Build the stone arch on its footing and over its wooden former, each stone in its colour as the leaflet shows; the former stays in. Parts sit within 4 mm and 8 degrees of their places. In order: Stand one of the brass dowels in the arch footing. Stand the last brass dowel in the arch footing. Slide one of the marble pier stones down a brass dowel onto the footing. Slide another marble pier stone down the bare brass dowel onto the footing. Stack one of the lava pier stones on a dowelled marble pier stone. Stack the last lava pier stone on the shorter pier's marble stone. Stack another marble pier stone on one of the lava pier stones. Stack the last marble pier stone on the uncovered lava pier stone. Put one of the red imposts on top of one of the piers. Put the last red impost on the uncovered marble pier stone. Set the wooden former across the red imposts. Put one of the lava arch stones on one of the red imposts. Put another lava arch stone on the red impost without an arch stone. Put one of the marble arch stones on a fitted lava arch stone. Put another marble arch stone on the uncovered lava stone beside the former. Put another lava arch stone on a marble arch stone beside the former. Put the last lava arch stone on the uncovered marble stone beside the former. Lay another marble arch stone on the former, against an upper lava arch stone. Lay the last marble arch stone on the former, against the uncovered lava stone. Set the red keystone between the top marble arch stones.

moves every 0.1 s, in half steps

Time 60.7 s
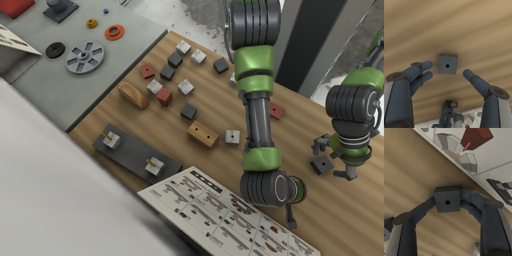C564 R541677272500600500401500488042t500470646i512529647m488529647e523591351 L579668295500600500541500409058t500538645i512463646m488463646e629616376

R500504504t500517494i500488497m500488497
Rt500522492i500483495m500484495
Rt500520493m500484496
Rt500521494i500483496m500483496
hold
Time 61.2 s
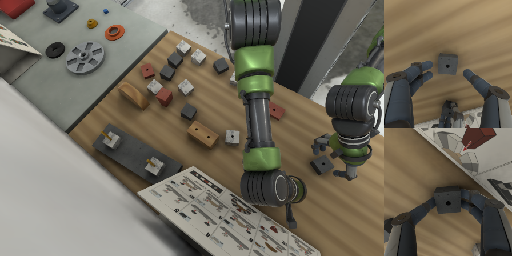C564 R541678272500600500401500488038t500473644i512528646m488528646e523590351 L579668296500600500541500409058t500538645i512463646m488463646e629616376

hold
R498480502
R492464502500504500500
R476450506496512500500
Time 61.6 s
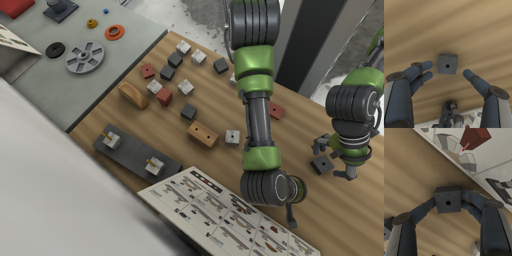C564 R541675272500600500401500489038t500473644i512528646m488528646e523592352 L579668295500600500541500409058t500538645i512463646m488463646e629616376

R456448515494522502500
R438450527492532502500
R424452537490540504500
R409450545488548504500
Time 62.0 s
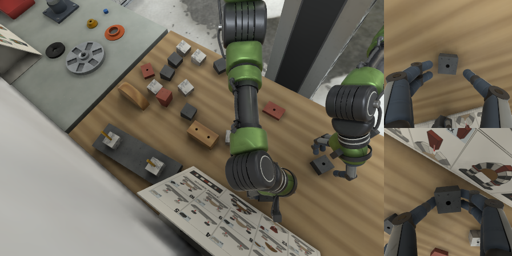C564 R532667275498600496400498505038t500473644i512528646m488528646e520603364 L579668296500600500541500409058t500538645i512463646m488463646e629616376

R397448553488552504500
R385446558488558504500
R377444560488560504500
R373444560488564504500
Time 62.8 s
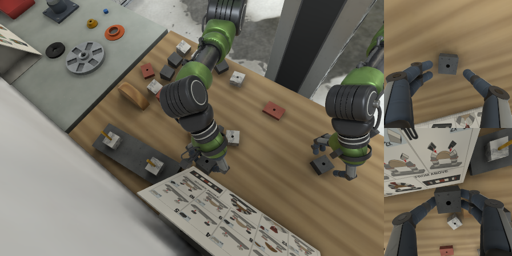C564 R491650294489599488427500569038t500473644i512528646m488528646e512617391 L579668296500600500541500409058t500538645i512463646m488463646e629616376

R367450556496566500500
R367450554496566498500
R365450552498566496500
R365450550498566494500
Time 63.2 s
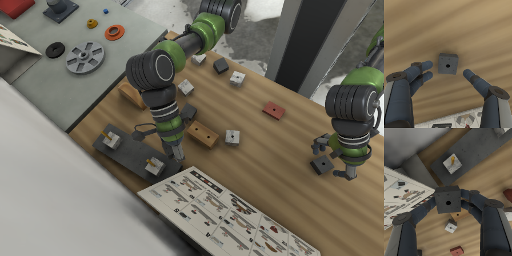C564 R468641303486599491459503591038t500473644i512528646m488528646e507618395 L579668296500600500541500409058t500538645i512463646m488463646e629616376

R363452550500566494500
R363456550500566492500
R361458548500568492500
R361460546500568490500
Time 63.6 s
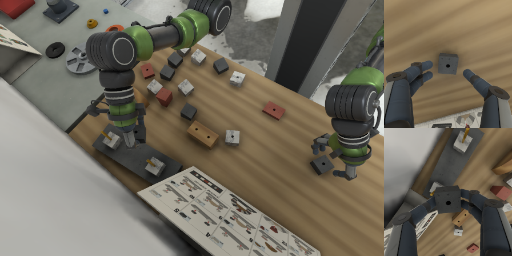C564 R444634311489599495497504600038t500473644i512528646m488528646e499615393 L579668296500600500541500409058t500538645i512463646m488463646e629616376

R361462544500568488500
R363466540502564488500
R370474538502560486500
R398490529502548490500
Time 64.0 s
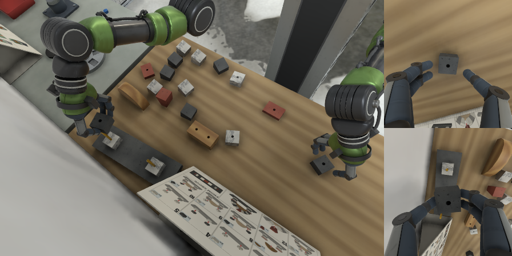C564 R421629318496600499535502594038t500473644i512528646m488528646e487609389 L579668296500600500541500409058t500538645i512463646m488463646e629616376

R428504523502536492500
R460510515502522496500
R480506508
R494502504500504500500
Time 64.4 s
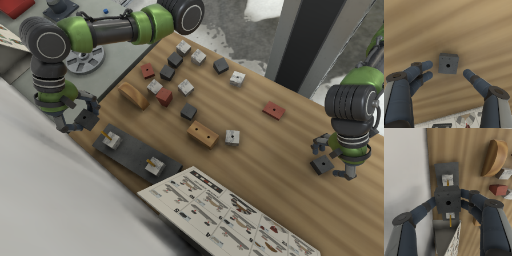C564 R411630321500600500551500586038t500473644i512528646m488528646e481606388 L579668296500600500541500409058t500538645i512463646m488463646e629616376

hold
hold
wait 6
R504496500
hold
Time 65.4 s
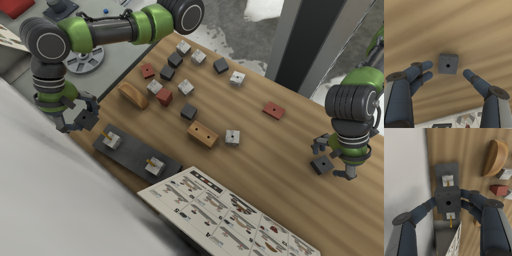C564 R411630321500600500551500586038t500473644i512528646m488528646e481606388 L579668296500600500541500409058t500538645i512463646m488463646e629616376

hold
hold
R502526502
R502554500502502500500
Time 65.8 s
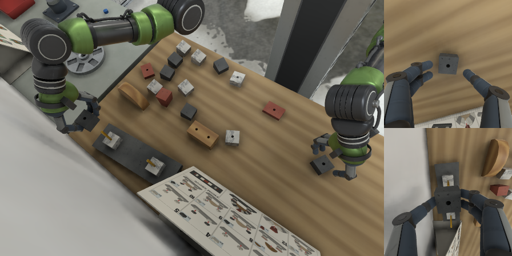C564 R411632320500600500551500586038t500473644i512528646m488528646e481606388 L579668296500600500541500409058t500538645i512463646m488463646e629616376

R504578500
R504578500
R504562502500500500500t500519494i500482494m500482494
R504542502500500500500
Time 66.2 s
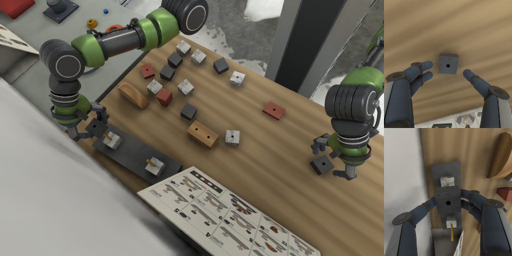C564 R411645320501600501551498586038t500473645i512528646m488528646e484608389 L579668296500600500541500409058t500538645i512463646m488463646e629616376

R504524502
R502514502
R502512502
R502512502
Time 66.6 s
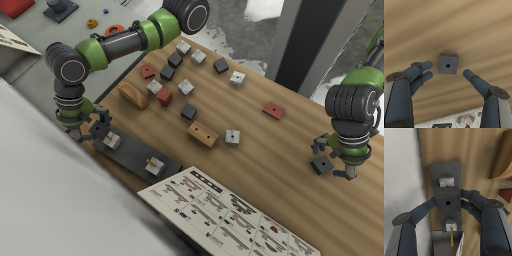C564 R411648320501600501552498586038t500472645i512527646m488528646e485609390 L579668296500600500541500409058t500538645i512463646m488463646e629616376

hold
R502502500
hold
hold
hold
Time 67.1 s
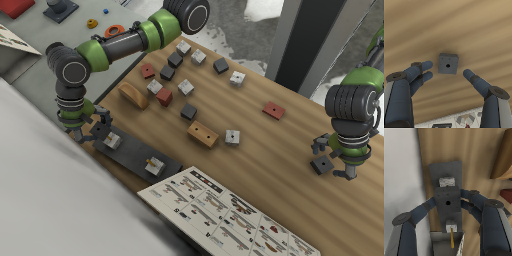C564 R411649320501600501552498586038t500472645i512527646m488528646e485609390 L579668296500600500541500409058t500538645i512463646m488463646e629616376

R500524502 L500526502
R500550502 L500550502t500496500i500504500m500504500
R500572504 L500558500t500488500i500512500m500512500
R500572502 L502546500
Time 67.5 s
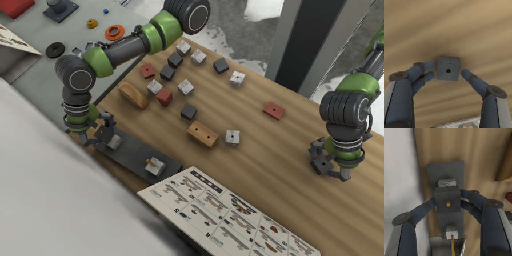C564 R411658320501600501552498586038t500472645i512527646m488527646e485609391 L579675296500600500541500409045t500531645i512469646m488469646e629616376

R500556502 L502528500t500498500i500502500m500502500
R502536502 Lt500492498i500506499m500506499
R502516502 Lt500483495i500512497m500512497
R502506502t500515496i500486496m500486496 Lt500478493i500517496m500517496
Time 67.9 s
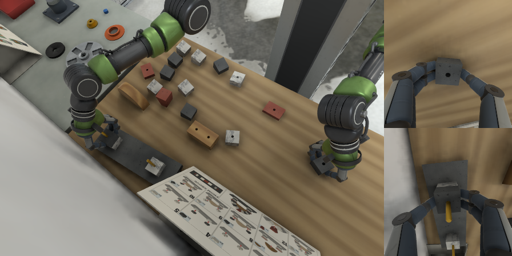C564 R411664320501600501552498586038t500472645i512527646m488528646e486610391 L579678296500600500541500409039t500528644i512472646m488472646e629616376

Rt500505499i500495499m500495499
Rt500499500i500501500m500501500 Lt500479493i500518495m500518495
Rt500498500i500502500m500502500
Rt500497500i500503500m500503500
Rt500496500i500504500m500504500
Rt500492500i500507500m500507500
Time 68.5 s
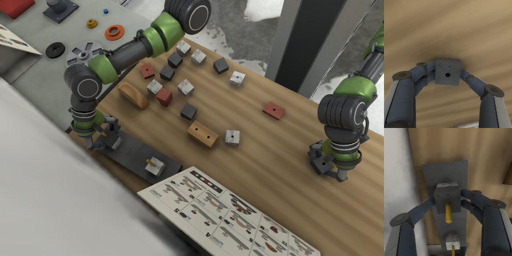C564 R411664320501600501552498586047t500468645i512532646m488532646e486610391 L579678296500600500541500409038t500528644i512472646m488473646e629616376

hold
hold
hold
Rt500500501
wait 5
L502500500
hold
hold
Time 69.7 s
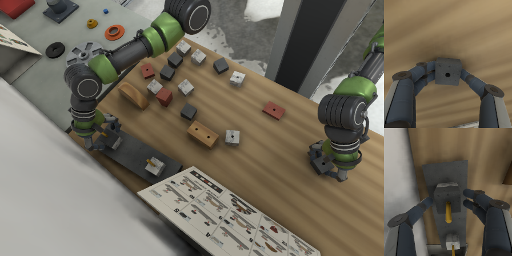C564 R411664320501600501552498586057t500462646i512537646m488537646e486610391 L579678296500600500541501409038t500528644i512472646m488472646e629616376

R504472502 L500474500
R512448502500496500500 L492448500498502500500
R550440503498480504500 L458424501498508500500
R594454509498462506500 L422416501500516500500
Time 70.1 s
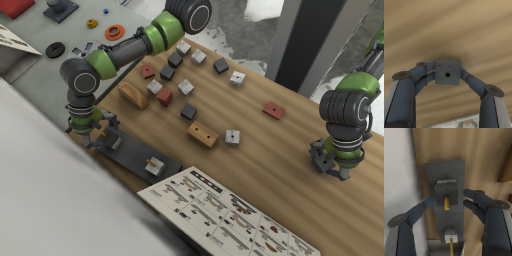C564 R412659320501600501550499586057t500462646i512537646m488537646e487611392 L578673295500600500541500409038t500528644i512472646m488472646e629616375

R630476516500450508500 L386420501500522500500
R646492520502444506500 L368428504500528500500
R650504528504444502500 L356438504500530502500
R648510534504444500500 L352444504502532502500
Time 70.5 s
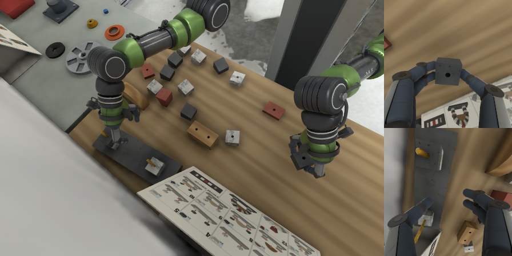C564 R436655323495600501521500598057t500462646i512537646m488537646e501618401 L556659295500600499526499403038t500528644i512472646m488472646e622621360

R647514542506444498500 L350448504502534502500
R647514550506444496500 L348450504502536500500
R645516558506444496500 L350450506500536500500
R641516564506444494500 L350450504500536500500
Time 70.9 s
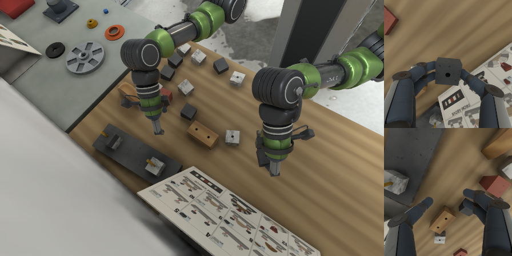C564 R460658331495600503488497599057t500462646i512537646m488537646e514622412 L530651296500600500506500400038t500528644i512472646m488472646e603623348

R637516570508444494500 L352450504500536502500
R633514576508446492500 L350450504500536502500
R629514582508446490500 L350450504500536502500
R627514586508446488500 L350450504500536502500
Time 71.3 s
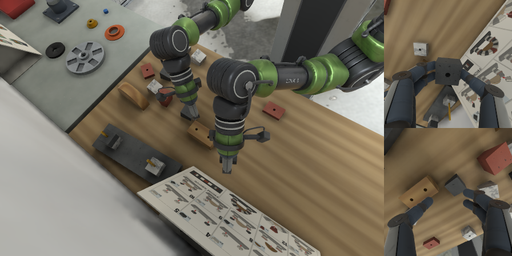C564 R483660343497600505458494590057t500462646i512537646m488537646e525623426 L505643296501600500485500401038t500528644i512472646m488472646e582620341

R623514592508446488500 L352450504500536502500
R621514596508448486500 L352450502500536502500
R615512603510448484500 L352452502500534502500
R611510605510448482500 L352454502500530502500
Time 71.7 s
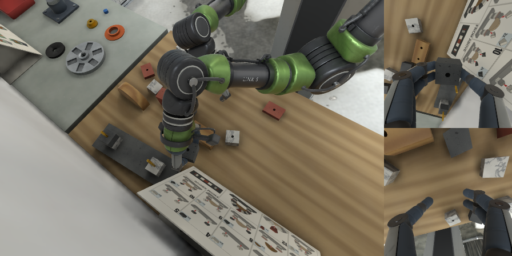C564 R503663359501600510432494573057t500462646i512537646m488537646e533621440 L479635296501600500465500406038t500528644i512472646m488472646e562611336

R601510603510452482500 L362458504500526502500
R589512595510456482500 L376466504500524502500
R569520575508466484500 L404480501498518502500
R549524553506476488500 L432494501498512502500
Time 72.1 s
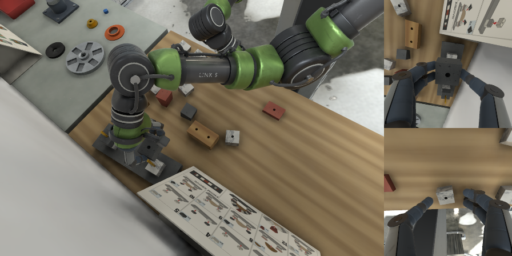C564 R518665375507598516415498552057t500462646i512537646m488537646e538617453 L457629297501600500451500413038t500528644i512472646m488472646e545599333

R528522532504486492500 L460502501500506504500
R518514518 L480504498
L492502498500502502500
hold
